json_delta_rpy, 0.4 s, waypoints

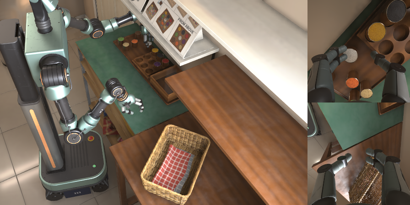R 428 -248 173, 43 7 -90, 90 0 43, 33, tips 0 -26 145, 12 25 147, -12 25 146. L 643 397 82, 19 -11 -97, -50 -87 0, 57, tips 0 38 145, 12 -36 147, -12 -36 146. Base. Camera 248 -1308 1484, 16 63 -76, 97 -22 3

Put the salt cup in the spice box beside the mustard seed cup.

{"right": {"position": {"x": 0.0, "y": -0.2, "z": -0.1}, "grip": 0.27, "thumb": {"thumb_x": 0.0, "thumb_y": -0.1, "thumb_z": 0.0}, "index": {"index_x": 0.0, "index_y": 0.1, "index_z": -0.1}, "middle": {"middle_x": 0.0, "middle_y": 0.1, "middle_z": -0.1}}, "left": {"position": {"x": -1.4, "y": 27.6, "z": -23.3}, "rotation": {"roll": 0.0, "pitch": 0.1, "yaw": -0.5}, "thumb": {"thumb_x": 0.0, "thumb_y": 0.3, "thumb_z": 0.0}, "index": {"index_x": 0.0, "index_y": -0.7, "index_z": 0.0}, "middle": {"middle_x": 0.0, "middle_y": -0.4, "middle_z": 0.0}}, "base": {"forward": 0.1, "left": 0.4, "turn_left": 0.0}}
